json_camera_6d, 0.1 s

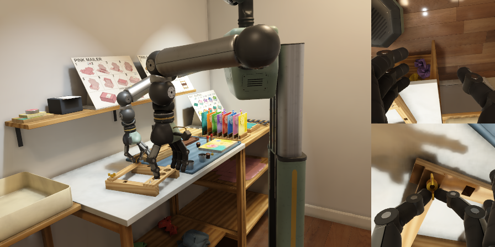R -249 182 1504, 16 96 21, 99 -16 0, 2, tips 0 -11 145, 23 80 145, 0 8 147, -23 80 145. L -54 137 901, 6 97 22, -71 19 -68, 66, tips 0 43 145, 23 -41 147, 0 -41 147, -23 -41 147. Base. Camera 560, -6 -98 -21
{"right": {"position": [-0.249, 0.182, 1.504], "rotation": [-0.038, -0.210, 0.977, 0.987, -0.161, 0.004], "gripper": 0.002, "thumb": [0.000, -0.011, 0.145], "index": [0.023, 0.080, 0.145], "middle": [0.000, 0.008, 0.147], "ring": [-0.023, 0.080, 0.145]}, "left": {"position": [-0.054, 0.137, 0.901], "rotation": [0.700, 0.115, -0.705, -0.712, 0.191, -0.676], "gripper": 0.066, "thumb": [0.000, 0.043, 0.145], "index": [0.023, -0.041, 0.147], "middle": [0.000, -0.041, 0.147], "ring": [-0.023, -0.041, 0.147]}, "base": [0.000, 0.000, 0.000]}

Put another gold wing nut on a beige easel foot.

{"right": {"position": [-0.249, 0.182, 1.504], "rotation": [-0.038, -0.210, 0.977, 0.987, -0.161, 0.004], "gripper": 0.013, "thumb": [0.000, -0.018, 0.145], "index": [0.023, 0.086, 0.141], "middle": [0.000, 0.015, 0.147], "ring": [-0.023, 0.086, 0.141]}, "left": {"position": [-0.054, 0.137, 0.901], "rotation": [0.700, 0.115, -0.705, -0.712, 0.191, -0.676], "gripper": 0.066, "thumb": [0.000, 0.043, 0.145], "index": [0.023, -0.041, 0.147], "middle": [0.000, -0.041, 0.147], "ring": [-0.023, -0.041, 0.147]}, "base": [0.000, 0.000, 0.000]}
